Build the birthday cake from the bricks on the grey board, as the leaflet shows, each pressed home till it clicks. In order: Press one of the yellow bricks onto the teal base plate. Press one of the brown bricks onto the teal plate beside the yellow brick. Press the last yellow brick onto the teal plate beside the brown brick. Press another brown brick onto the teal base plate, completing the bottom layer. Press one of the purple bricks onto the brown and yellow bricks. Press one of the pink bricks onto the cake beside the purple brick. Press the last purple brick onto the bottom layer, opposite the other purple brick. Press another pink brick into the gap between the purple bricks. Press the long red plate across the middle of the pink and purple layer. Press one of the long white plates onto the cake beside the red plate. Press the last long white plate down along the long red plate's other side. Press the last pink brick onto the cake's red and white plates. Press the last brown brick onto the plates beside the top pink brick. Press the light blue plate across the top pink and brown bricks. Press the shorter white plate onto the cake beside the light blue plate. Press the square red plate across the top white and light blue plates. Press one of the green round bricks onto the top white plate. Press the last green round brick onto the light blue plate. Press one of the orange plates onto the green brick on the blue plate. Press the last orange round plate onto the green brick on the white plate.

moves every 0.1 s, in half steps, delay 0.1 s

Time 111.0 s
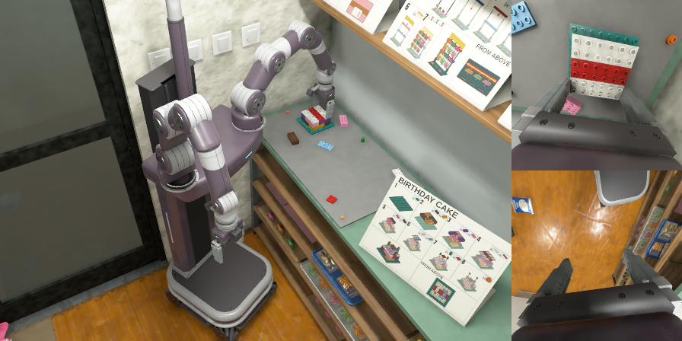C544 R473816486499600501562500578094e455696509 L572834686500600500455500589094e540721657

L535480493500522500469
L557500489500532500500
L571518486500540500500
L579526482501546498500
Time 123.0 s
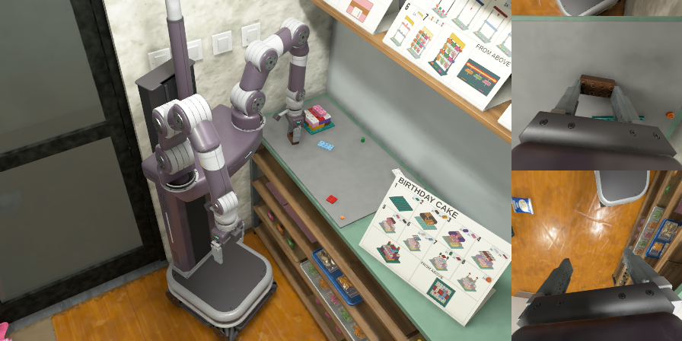C544 R473816486499600501562500578094e455696509 L538842653500600500471500596057e533715649

L525452530500492500500
L540450549500490500500
L550452562500488500500
L557458567500488500500
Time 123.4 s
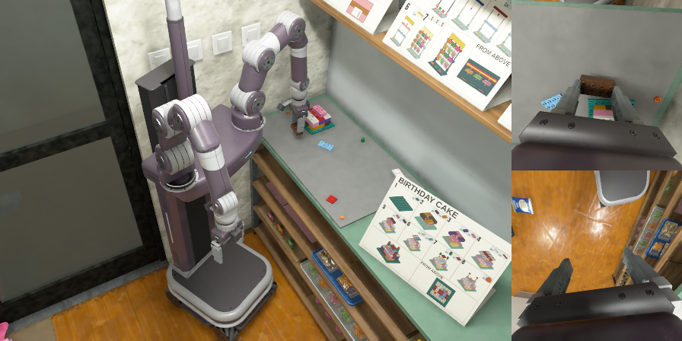C544 R473816486499600501562500578094e455696509 L543832659500600500466500594057e529707647

L557462567500488500500
L551470560500488500500
L545478553503488499500
L535486540503490499500
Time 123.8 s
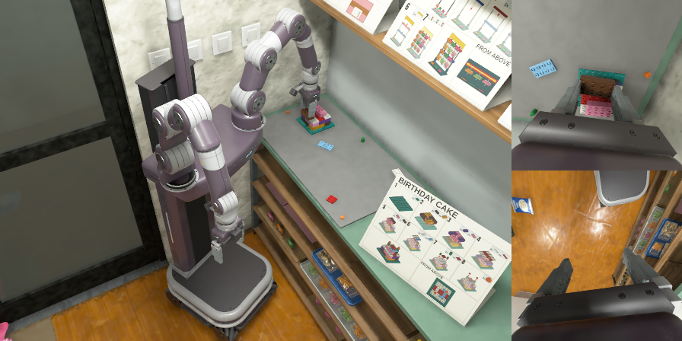C544 R473816486499600501562500578094e455696509 L555824673500600499458500591057e529706650

L524492527
L510498513501498498500
L501502503
L498502499
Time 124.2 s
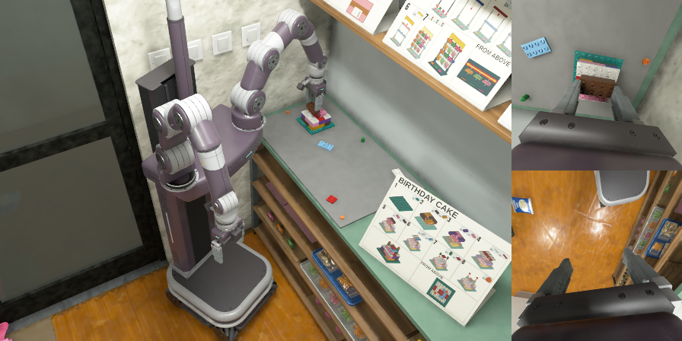C544 R473816486499600501562500578094e455696509 L561822680500600500453500588057e531708652

hold
hold
L498506499
L499512497
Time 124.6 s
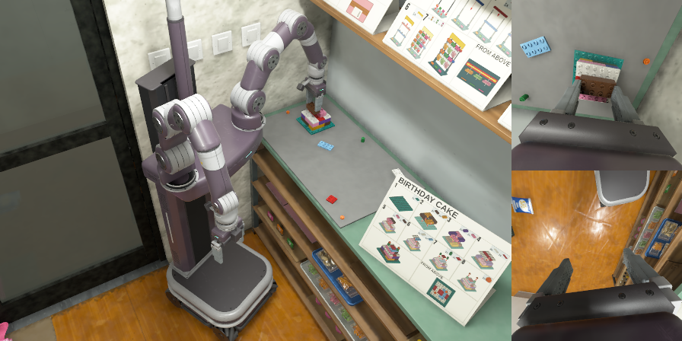C544 R473816486499600501562500578094e455696509 L561823680500600500453500588057e531708652

L499518497
L498520499500500500500
L500518500
L502512501
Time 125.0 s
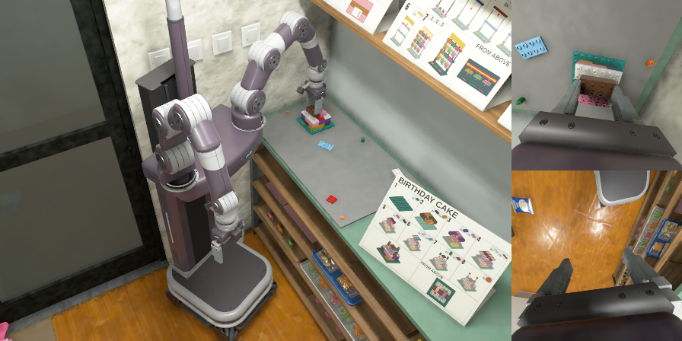C544 R473816486499600501562500578094e455696509 L561827680500600500453500588057e533711654

L502508501
L500504500
hold
L498500499
hold
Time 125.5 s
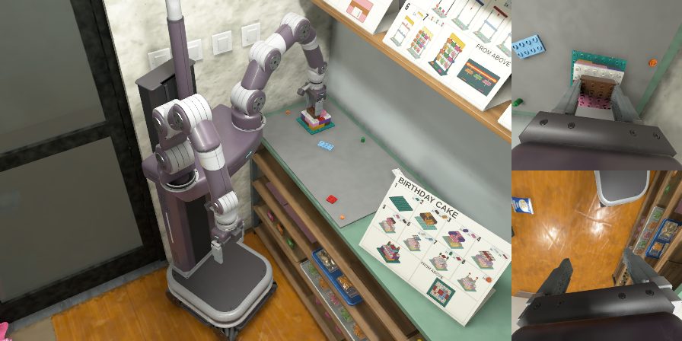C544 R473816486499600501562500578094e455696509 L562829680500600500453500589057e534713654

hold
L498510499
L498518499
L498526499
L498532499
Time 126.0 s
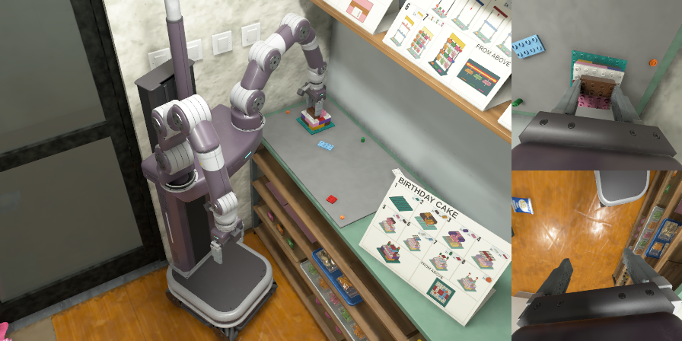C544 R473816485499600501562500578094e455696509 L562830680501600501453500589057e534713655

L498528499
L498528499
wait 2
L498514499
L498502499499500502510
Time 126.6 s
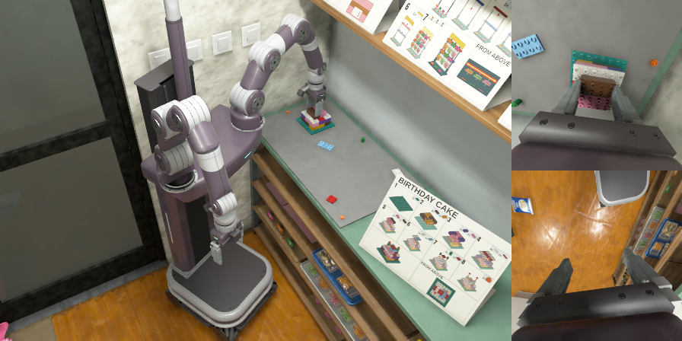C544 R473817485499600501562500578094e455696509 L562830680501600500453500588057e535714655

L498498499499500502509
hold
hold
hold
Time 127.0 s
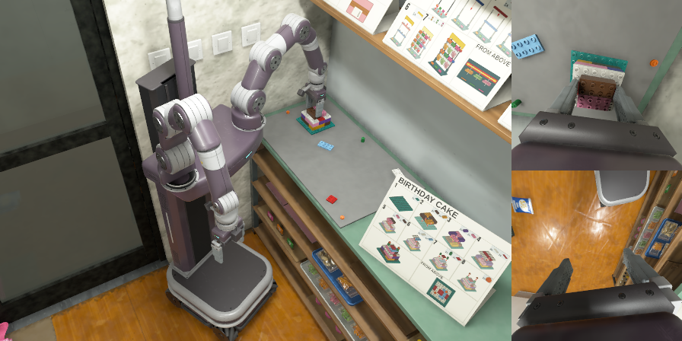C544 R473816486499600501562500578094e455696509 L562830680500600500453500589066e534714655

hold
hold
L498482499
L499466497500502500500
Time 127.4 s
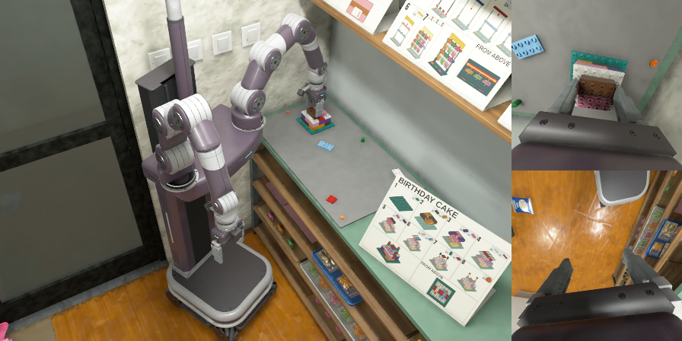C544 R473816486499600501562500578094e455696509 L562830680500600500453500588066e534714655

L501466481500514500500
L505476461500530500466
L513490443500544500500
L517502427500556500500
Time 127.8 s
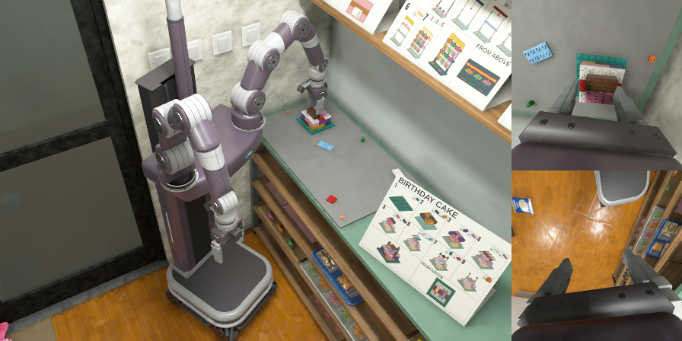C544 R473816486499600501562500578094e455696509 L563824676500600500463500593054e533709651

L519506421500562500500
L517508421499564502500
L517520423498564499500
L517532423498562499500
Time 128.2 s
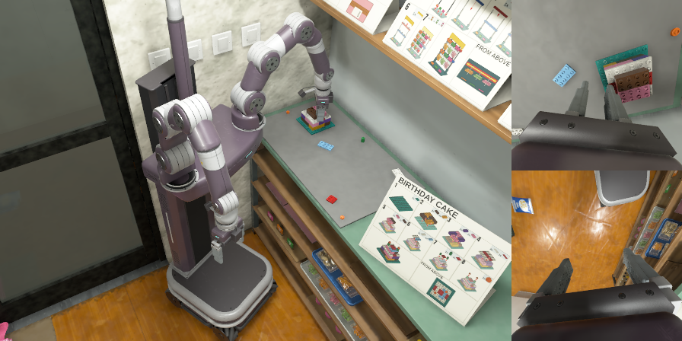C544 R473816486499600501562500578094e455696509 L567825660500600501507499600032e537707642

L514538428500556500500
L515538437500550500500
L512538451498538499500
L507536466498526499500
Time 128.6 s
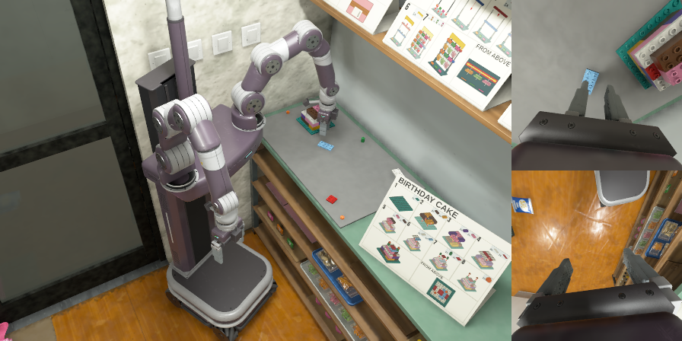C544 R473816486499600501562500578094e455696509 L570833645500600501547499588032e544711634

L502524484498514499500
L500512496
hold
hold
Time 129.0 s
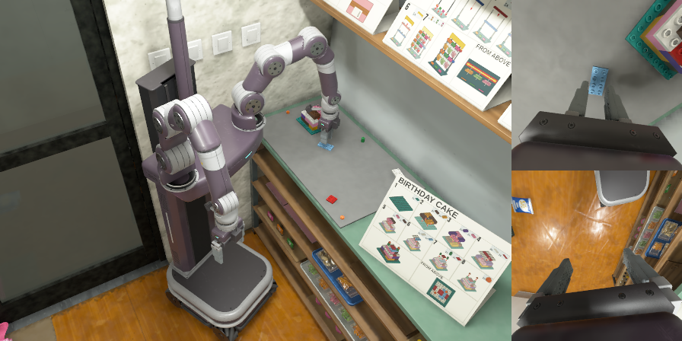C544 R473816486499600501562500578094e455696509 L571839641500600500558500581032e547716633

hold
hold
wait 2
L500512500
L501524503
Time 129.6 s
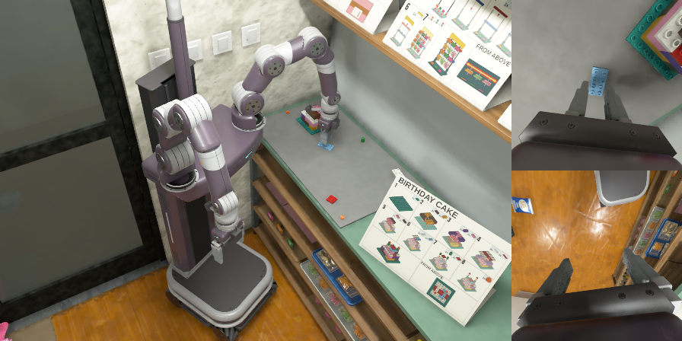C544 R473816486499600501562500578094e455696509 L571839641500600500558500581032e547716633

L499528502
L500526500
L498516499
L498506499501500498495
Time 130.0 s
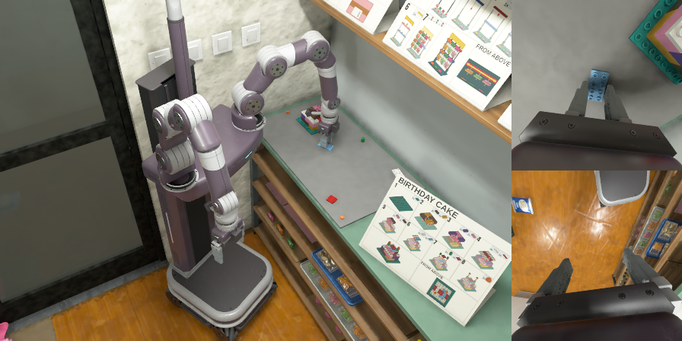C544 R473816486499600501562500578094e455696509 L572845641500600500558500581032e550721634

L497502501
L497502501
hold
L498500499
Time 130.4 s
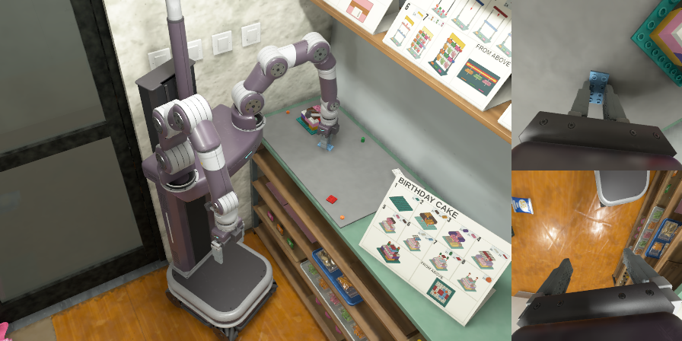C544 R473816486499600501562500578094e455696509 L572846641500600500558500582027e551722634

L498500499500500500487
hold
hold
hold
L498484499500500500490
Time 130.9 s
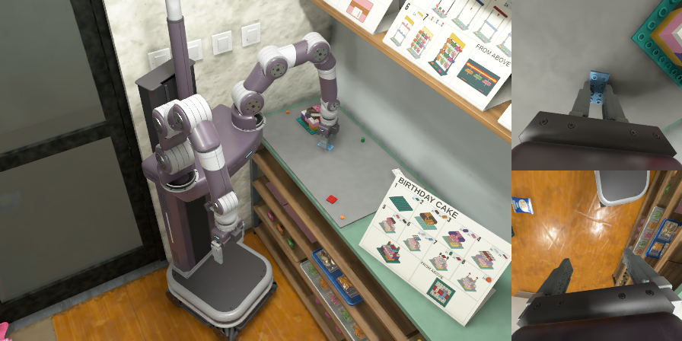C544 R473816486499600501562500578094e455696509 L572846641500600500558500582025e551722634

L498464504500498500500
L493450521500486500500
L488442540500472500500
L485440563500456500500
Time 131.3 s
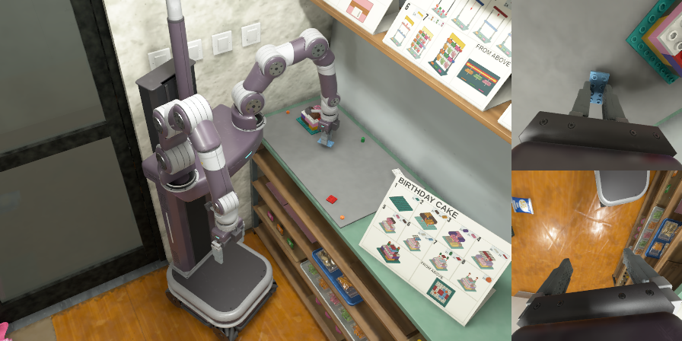C544 R473816486499600501562500578094e455696509 L571840643500600500554500584025e547717634

L480440580499442502500
L480444587499436502500
L481450587502438501500
L481468587502438501500
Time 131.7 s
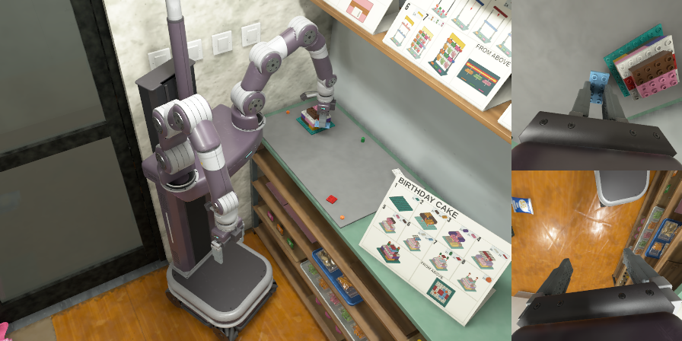C544 R473816486499600501562500578094e455696509 L568827658500600499518501598025e538709642

L480486587502436501500
L482498581500440500500
L483498573500448500500
L486498555502462501500
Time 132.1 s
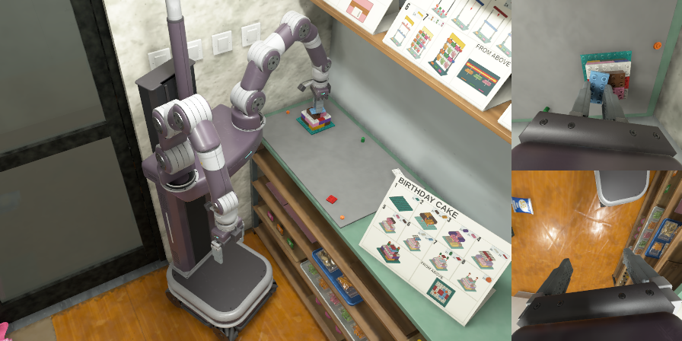C544 R473816486499600501562500578094e455696509 L565823676500600499473501596025e533709651

L489498537502474501500
L495500517502486501500
L498502506
L498502499
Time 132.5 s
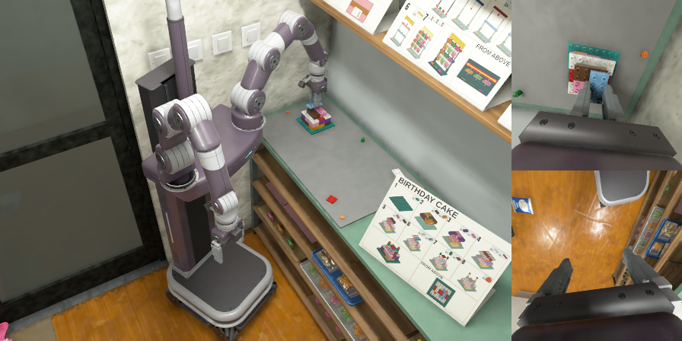C544 R473816486499600501562500578094e455696509 L563824685500600500453500588025e532711655

hold
hold
L500504500
L500512500
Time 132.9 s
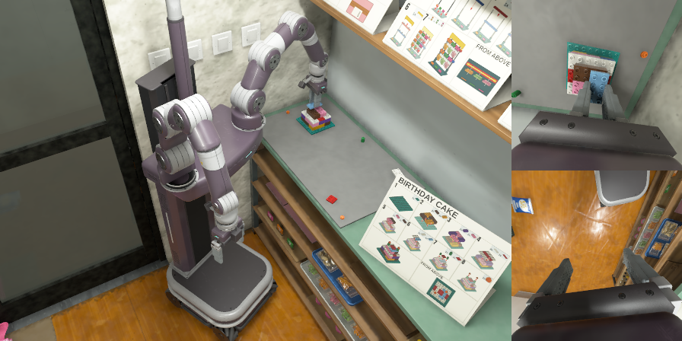C544 R473816486499600501562500578094e455696509 L563825685500600500453500588025e533712655

L501514498
L501510498501500498500
L498506499
L496504498
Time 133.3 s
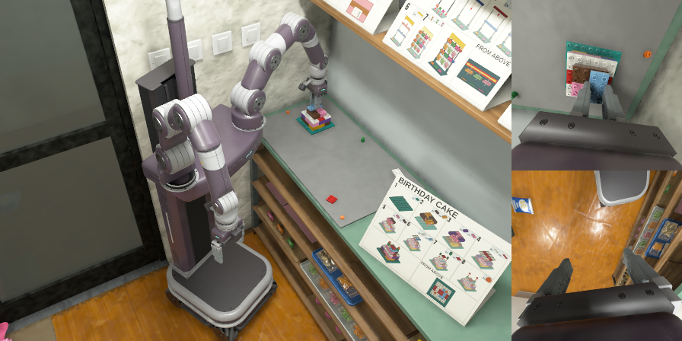C544 R473816486499600501562500578094e455696509 L563827685500600500453500588025e533713656

hold
hold
L498508499
L498518499
L498524499
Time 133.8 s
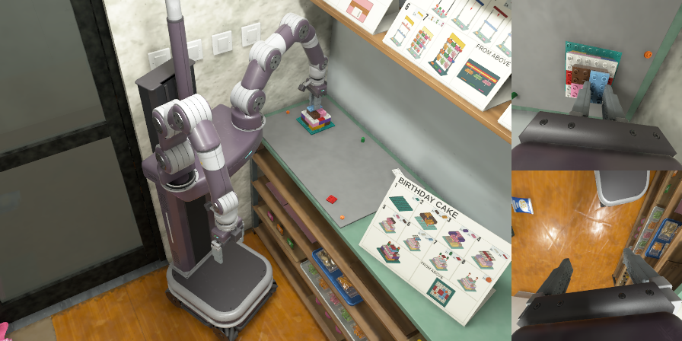C544 R473816486499600501562500578094e455696509 L563828685500600500453500588025e534714656

L498530499
L498528499
hold
hold
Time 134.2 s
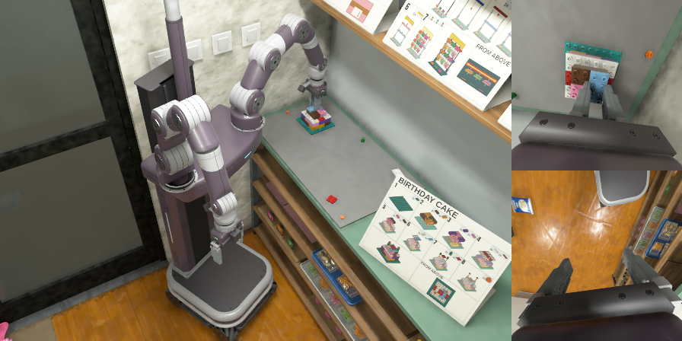C544 R473817485499600501562500578094e455696509 L563829685501600501453500588025e534715657

hold
L498512499
L498500499499500502510
L498498499499500502509
hold
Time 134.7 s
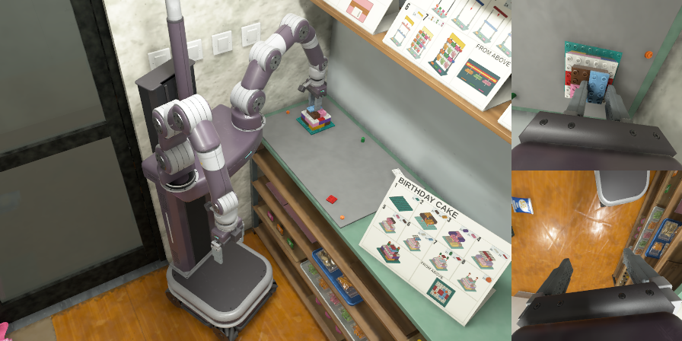C544 R473816486499600501562500578094e455696509 L563829686500600500453500588035e534715657

hold
hold
hold
L498498499
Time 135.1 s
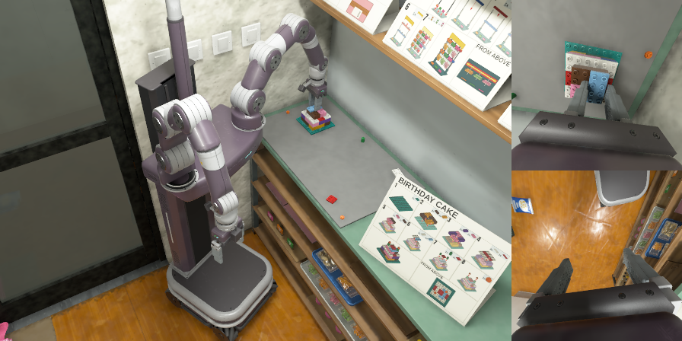C544 R473816486499600501562500578094e455696509 L563829685500600500453500588034e534715657

hold
hold
L498470499
L498446499
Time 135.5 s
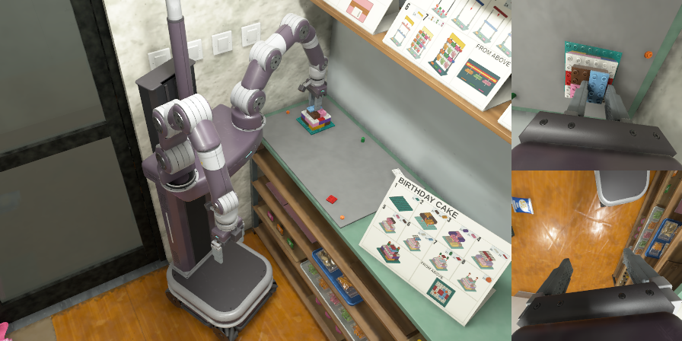C544 R473816486499600501562500578094e455696509 L563828685500600500453500588034e534714657

L496456498
hold
hold
L500500500
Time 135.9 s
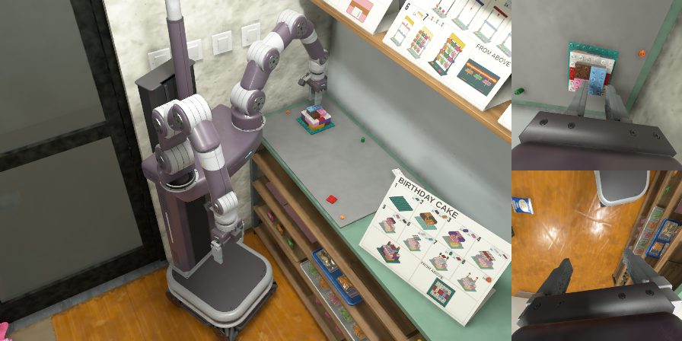C544 R473816486499600501562500578094e455696509 L563821685500600500453500588034e531710654

hold
hold
B503499500
B513494500
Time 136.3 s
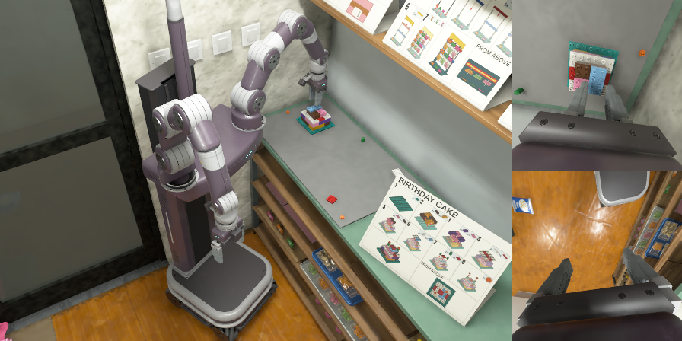C544 R473816486499600501562500578094e455696509 L563821685500600500453500588034e531710654

B527488501
B540482501
B548479502
B552477502
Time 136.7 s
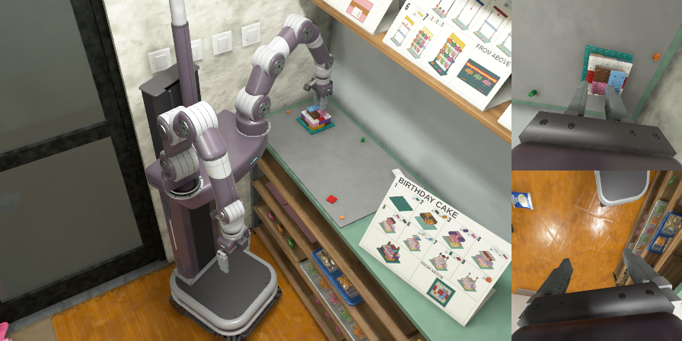C544 R480816474499600500562500578094e460696499 L569821673500600500453500588034e537709644

B550478502
B544480501
B534485501
B522490501
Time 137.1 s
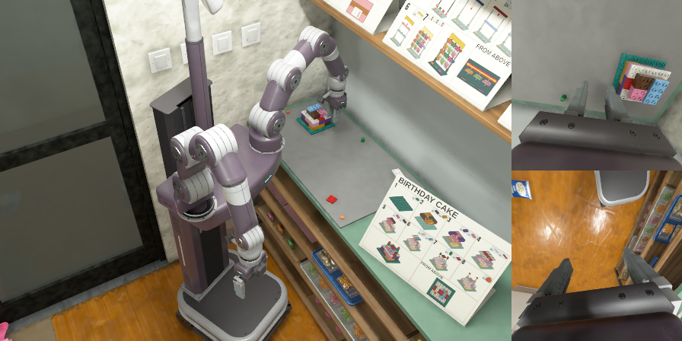C544 R491817453499600501562500579094e471696479 L580821653500600501453499588034e547710624

hold
hold
hold
hold
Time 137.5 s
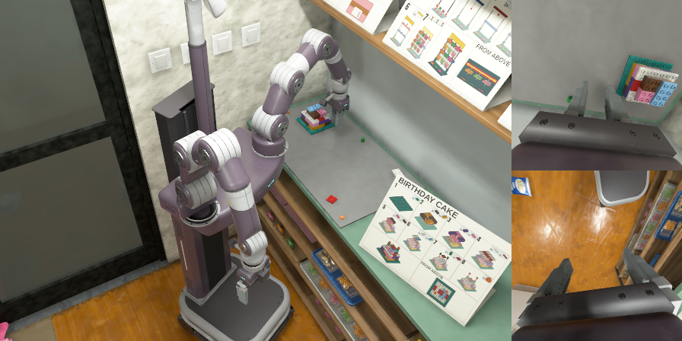C544 R493816450499600501562500579094e474696473 L581821651500600500452500588034e549710619

hold
hold
hold
hold
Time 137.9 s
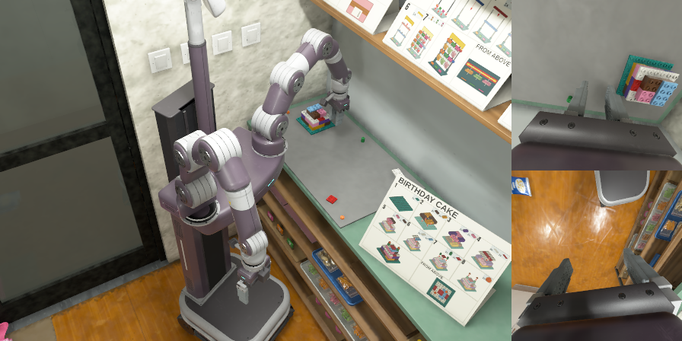C544 R493816450499600501561500579094e474696473 L581821650500600500452500588034e550710619

L516506483500502500530
L538514462500504500500
L559518442500506500500
L575516430501508498500
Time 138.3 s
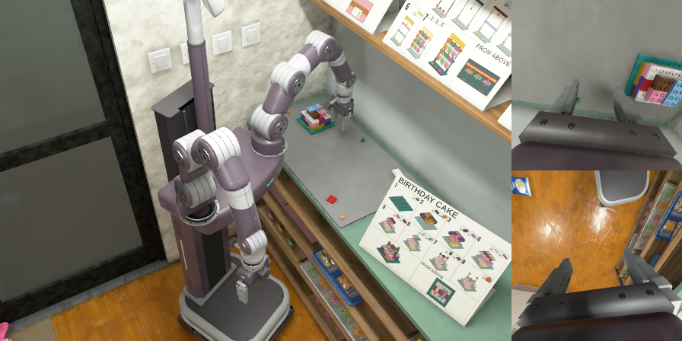C544 R493816450499600501561500579094e474696473 L587823645500600500454500589064e553711617

L581516421501510498500
L581516421498510499500
L580516423498508499500
L580518423499508497500
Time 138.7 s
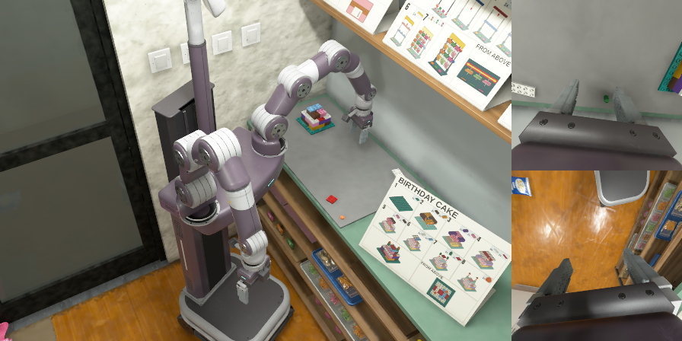C544 R493816450499600501561500579094e474696473 L604828629499600500460499592064e563716609

L581518421499508497500
L580516423499508497500
L578516422499510497500
L579516425499510497500
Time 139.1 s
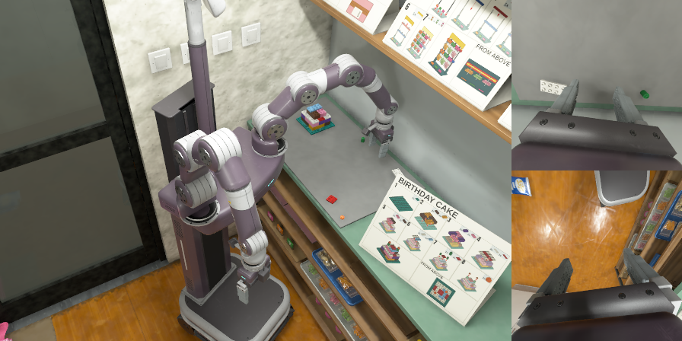C544 R493816450499600501561500579094e474696473 L622832612499600501466499594064e574723599

L573516429499508497500
L566516437499506497500
L548516453499506497500
L532514470
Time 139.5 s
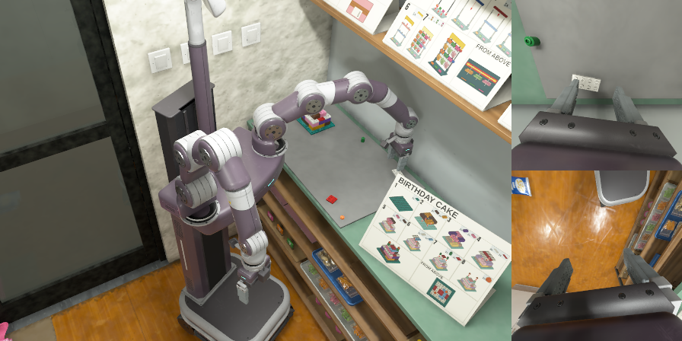C544 R493816450499600501561500579094e474696473 L637836598499600501471499596064e582734590

L515510485
L504506495
hold
hold
